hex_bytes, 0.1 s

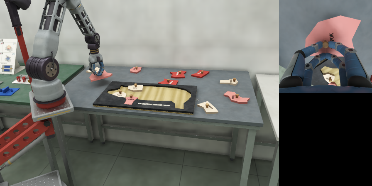R -333 645 1616, 1 100 1, 82 -1 58, 11, tips 18 -13 146, 18 14 146, -18 5 145, -18 -5 145. Base. Camera 739, -3 45 89, 100 6 0

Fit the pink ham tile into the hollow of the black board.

7E87D98008007FEA6CFFF800800800800800800800800800800800800800800800
